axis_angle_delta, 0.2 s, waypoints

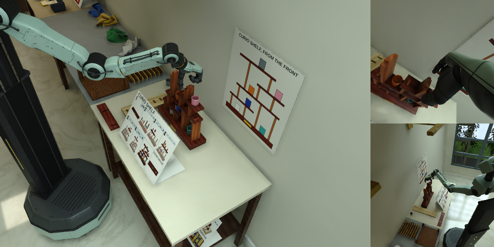R 737 371 1154, 0 0 -100, 56 83 0, 52, tips 19 7 149, 19 105 150, 8 53 89, -13 48 79. Base. Camera 1157 -763 2111, -25 65 -72, 92 39 4

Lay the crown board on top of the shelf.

position: 0.0 0.0 0.0; gripper: 5.5; thumb: 0.0 -0.3 0.0; index: 0.1 0.4 0.0; middle: -0.1 0.0 0.6; ring: 0.0 0.0 0.0
